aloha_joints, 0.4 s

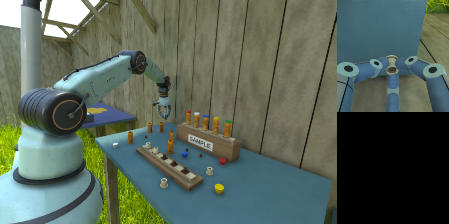R joints -26 52 52 -4 60 -34, 622 304 68, 13 6 -99, 49 87 12, 12, tips 0 -15 146, 11 6 145, -13 8 145. Torso joints 280. Base. Camera -57 -517 346, 64 74 -22, 76 -65 2
[-0.448, 0.911, 0.910, -0.064, 1.053, -0.585, 0.08, 0.000, -0.015, 0.146, 0.011, 0.006, 0.145, -0.013, 0.008, 0.145, 0.280, 0.000, 0.000, 0.000]

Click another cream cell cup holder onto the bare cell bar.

[-0.386, 0.612, 1.370, -0.051, 0.894, -0.645, 0.00, 0.000, 0.006, 0.134, -0.013, -0.008, 0.128, 0.011, -0.007, 0.128, 0.280, 0.000, 0.000, 0.000]
